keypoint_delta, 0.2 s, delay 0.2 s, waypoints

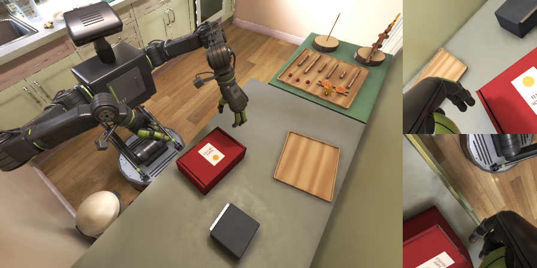R -152 570 393, 88 45 -13, -35 81 47, 39, tips 15 9 124, 15 84 125, 7 43 74, -10 40 66, -21 40 59. L 75 564 482, -11 99 12, -68 -17 72, 60, tips 15 -9 125, 24 -84 125, 6 -84 125, -9 -40 66, -21 -39 59. Base. Camera 1534, -4 81 59, 100 4 0

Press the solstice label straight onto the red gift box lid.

done
